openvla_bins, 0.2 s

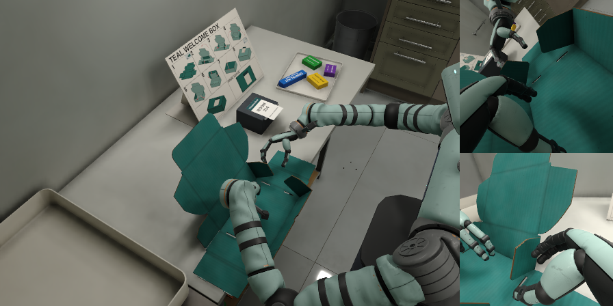R 142 29 1264, -20 97 -10, -96 -18 21, 46, tips 12 10 105, 18 69 105, 4 69 106. L 64 154 1178, -1 65 76, -35 71 -61, 81, tips 13 5 104, 18 -88 105, 4 -89 106. Base. Camera 1860, 0 -68 -73

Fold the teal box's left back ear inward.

130 119 120 146 108 119 160 128 128 128 128 128 128 128 128 128 127 113 101 130 129 100 253 128 129 127 128 127 127 128 128 128 128 128 128
